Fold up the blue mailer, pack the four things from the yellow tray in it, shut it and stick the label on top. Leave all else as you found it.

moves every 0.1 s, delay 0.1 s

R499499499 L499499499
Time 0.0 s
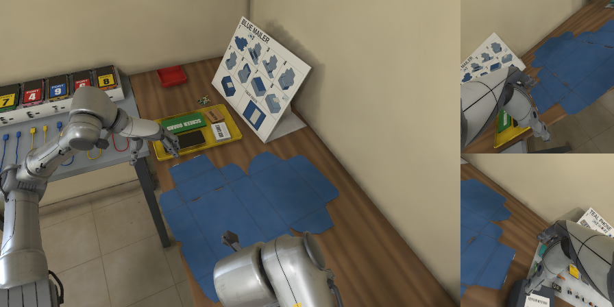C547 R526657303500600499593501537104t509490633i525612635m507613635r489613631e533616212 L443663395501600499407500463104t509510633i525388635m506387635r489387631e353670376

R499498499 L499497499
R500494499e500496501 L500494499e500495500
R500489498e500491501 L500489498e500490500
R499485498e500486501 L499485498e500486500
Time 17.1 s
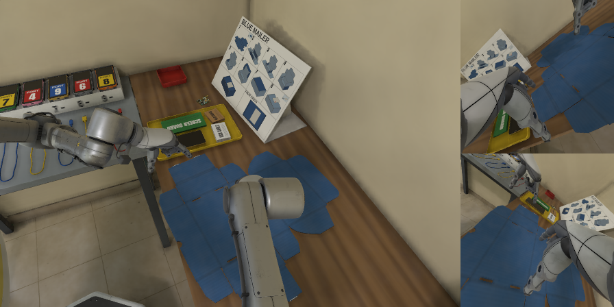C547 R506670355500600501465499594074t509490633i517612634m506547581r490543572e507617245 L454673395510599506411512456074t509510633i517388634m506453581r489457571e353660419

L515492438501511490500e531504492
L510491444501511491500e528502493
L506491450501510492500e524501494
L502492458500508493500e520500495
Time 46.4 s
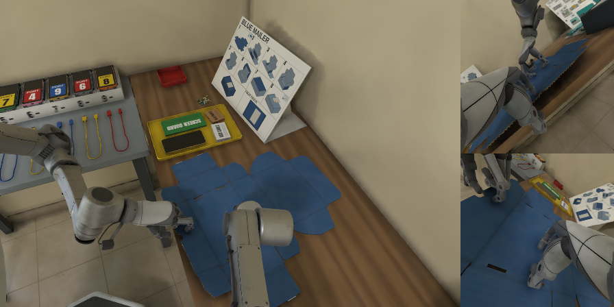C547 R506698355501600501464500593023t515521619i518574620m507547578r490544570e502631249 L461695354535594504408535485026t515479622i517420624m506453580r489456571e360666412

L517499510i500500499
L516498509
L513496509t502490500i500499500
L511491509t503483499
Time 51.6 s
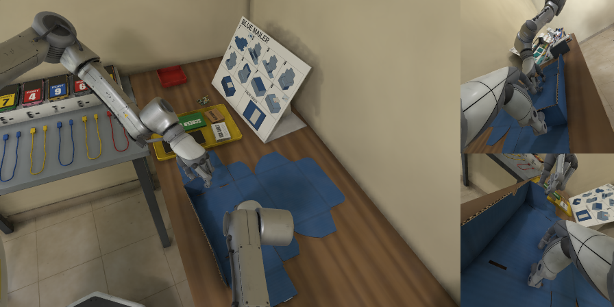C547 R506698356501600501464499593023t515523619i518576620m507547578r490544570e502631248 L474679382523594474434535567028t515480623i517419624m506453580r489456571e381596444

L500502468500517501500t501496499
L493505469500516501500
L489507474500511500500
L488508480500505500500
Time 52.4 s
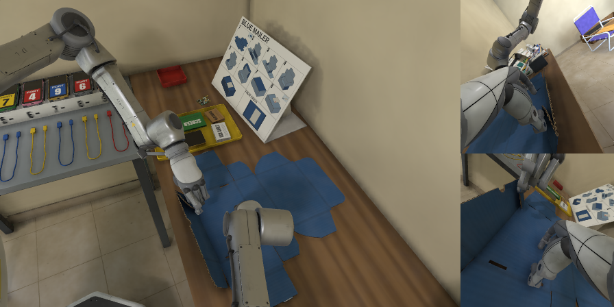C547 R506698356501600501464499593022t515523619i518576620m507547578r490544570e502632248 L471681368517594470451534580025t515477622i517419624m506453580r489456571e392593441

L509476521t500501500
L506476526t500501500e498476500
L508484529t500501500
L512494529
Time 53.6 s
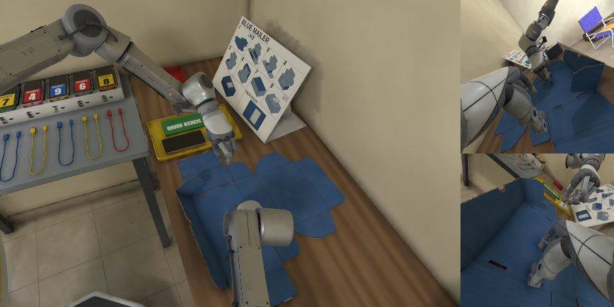C547 R506698356501600501464499593022t515523619i518576620m507547578r490544570e502632248 L492681409516594469452535580026t515479622i517419624m506453580r489456571e405594434

L518532521
L514527518
L508523510
L503520502
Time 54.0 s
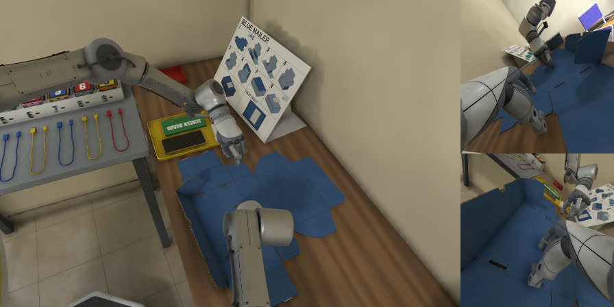C547 R506698356501600501464499593022t515523619i518576620m507547578r490544570e502632248 L498692416516594469452535580026t515479622i517419624m506453580r489456571e413610427

L502513497
L503505494
L504503489
L506503486t500501501
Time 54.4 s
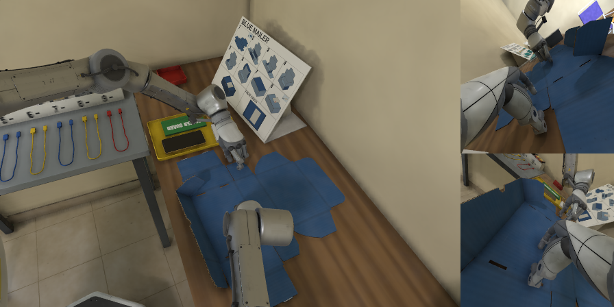C547 R506698356501600501464499593022t515523619i518576620m507547578r490544570e502632248 L499695414517594470451534580026t515478621i517419624m506453580r489456571e414612425

L504502490
L503502493
L502499495t501494501
L501495495t501493501
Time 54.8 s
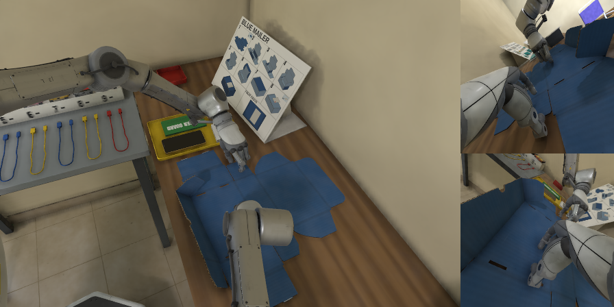C547 R506698356501600501464499593023t515523619i518575620m507547578r490544570e502632248 L500694412516594471451533580033t514485622i517419624m506453580r489456571e414610426

L502492495t501491501
L502490495t502489500
L503487494t502488499
L504486492t503486498
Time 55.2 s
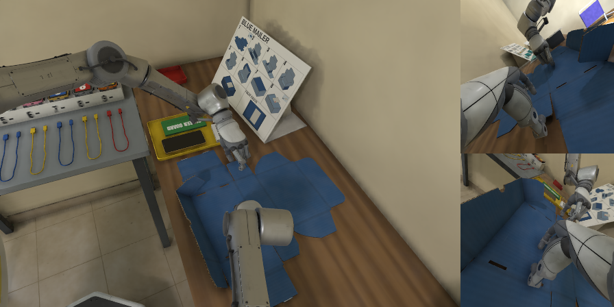C547 R506698356501600501464499593023t515523619i518575620m507547578r490544570e502632248 L500690412517594471451534580034t514486624i517419624m506453580r489456571e413606427

L505485490t503485497
L506486487t503484497
L507488484t503483497
L507491484t503483498
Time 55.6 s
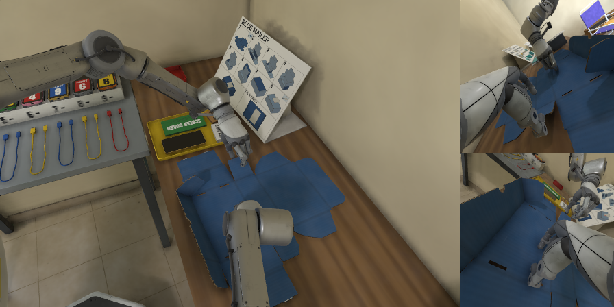C547 R506698356501600501464499593023t515522619i518575620m507547578r490544570e502632248 L501683409517594471451533580030t514482621i517419624m506453580r489456571e413600428

L504498490t503484498
L499507499
L492521514t501495501
L487532525t500501503
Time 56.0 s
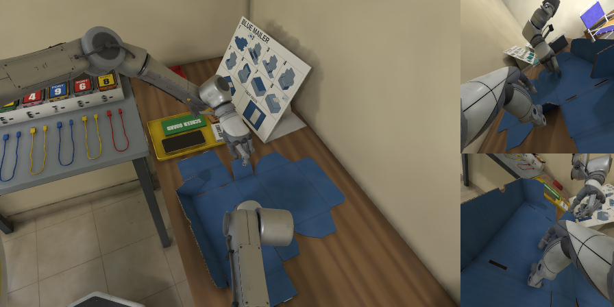C547 R506698356501600501464499593022t515523619i518576620m507547578r490544570e502632248 L501683411517594471451534580015t517467618i517419624m506453580r489456571e413602428

L490535519t499504503
L496528507t499505503
L500515499t499508502
L502506494t499508501
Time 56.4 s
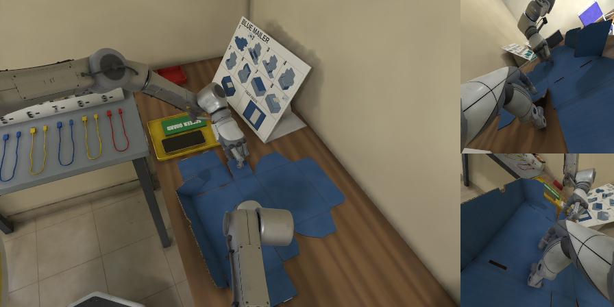C547 R506698356501600501464499593022t515523619i518576620m507547578r490544570e502632248 L499695416516594469451535580021t516473622i517419624m506453580r489456571e413613425

L505501487
L507500481t499504500
L506500483
L504498489
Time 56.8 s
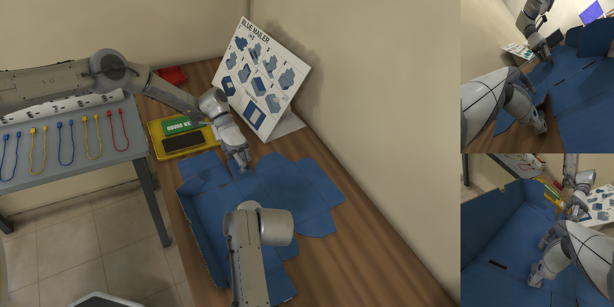C547 R506698356501600501464499593022t515523619i518576620m507547578r490544570e502632248 L501694410516594470451534580027t515479622i517419624m506453580r489456571e414612425

L503492493t500501501
L504485493
L505479490t500499500
L507477485
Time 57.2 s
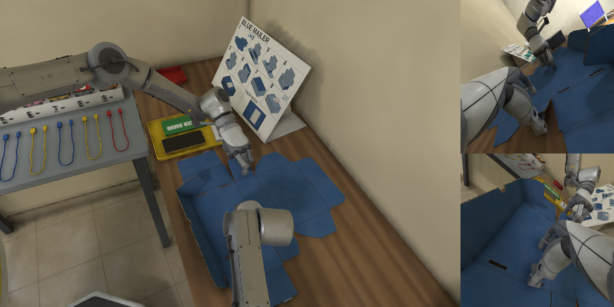C547 R506698356501600501464499593022t515523619i518576620m507547578r490544570e502632248 L502689406517594470451534580028t515480623i517419624m506453580r489456571e414606427

L510480480
L512485476
L513493473
L513501472
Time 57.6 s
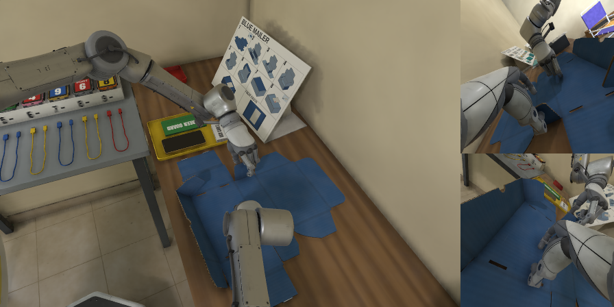C547 R506698356501600501464499593022t515523619i518576620m507547578r490544570e502632248 L507683397517594470451534580028t515480623i517419624m506453580r489456571e417601426

L512510472t500498499
L512517474
L510523480
L507525486e512520483
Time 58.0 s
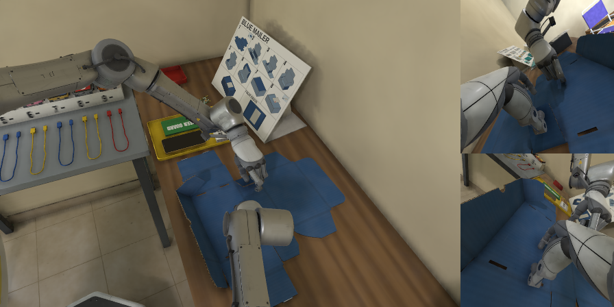C547 R506698356501600501464499593022t515523619i518576620m507547578r490544570e502632248 L512689386516594470451534580026t515478622i517419624m506453580r489456571e421607420

L503517493e507513489
hold
hold
L499505499t500501502
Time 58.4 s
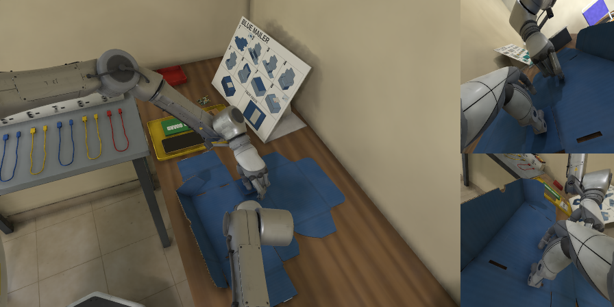C547 R506698356501600501464499593022t515523619i518576620m507547578r490544570e502631248 L513692385517594470451534580025t515478621i517419624m506453580r489456571e423609418

L499504499
L496493503
L493482510t500502502
L490476520
L487479525
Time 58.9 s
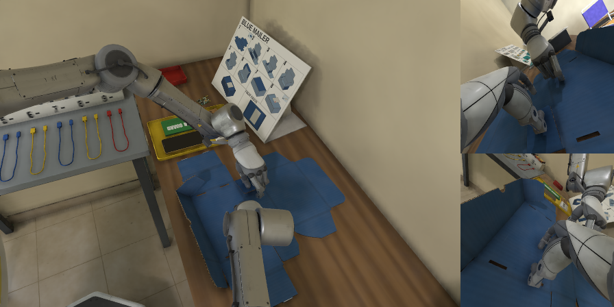C547 R506698356501600501464499593022t515523619i518576620m507547578r490544570e502631248 L511687387517594470451534580026t515479623i517419624m506453580r489456571e420603422

L487486529
L488494528t500500499
L492499519
hold
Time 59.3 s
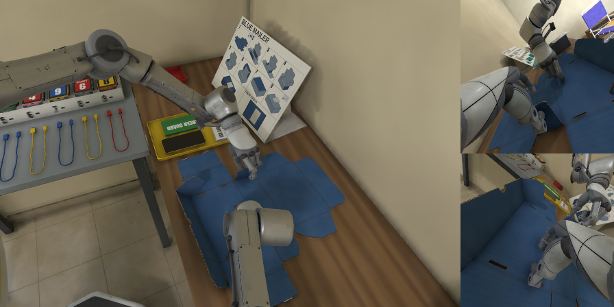C547 R506698356501600501464499593022t515523619i518576620m507547578r490544570e502631248 L506683399517594470451534580027t515479622i517420624m506453580r489456571e415601427

hold
hold
hold
hold
